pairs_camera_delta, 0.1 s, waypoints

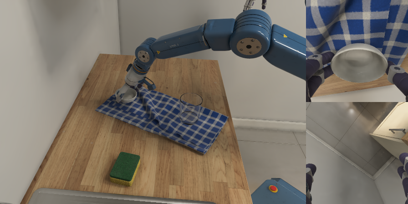R 525 -481 1364, -5 84 54, -79 30 -54, 126, tips 0 -75 146, 12 74 147, -12 74 147. L -101 -32 1039, -37 57 74, -57 49 -66, 75, tips 0 50 146, 12 -43 147, -12 -42 147. Camera 646, 2 -80 -60

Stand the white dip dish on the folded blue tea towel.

R: position x=+1 y=+0 z=+1 rotation rx=-0.2 ry=+0.1 rz=-0.1 thumb thumb_x=+0 thumb_y=+0 thumb_z=+0 index index_x=+0 index_y=+0 index_z=+0 middle middle_x=+0 middle_y=+0 middle_z=+0 | L: position x=+0 y=+14 z=+12 rotation rx=+0.0 ry=-0.2 rz=+0.2 grip=-14 thumb thumb_x=+0 thumb_y=-15 thumb_z=-1 index index_x=+0 index_y=+14 index_z=-1 middle middle_x=+0 middle_y=+13 middle_z=-1
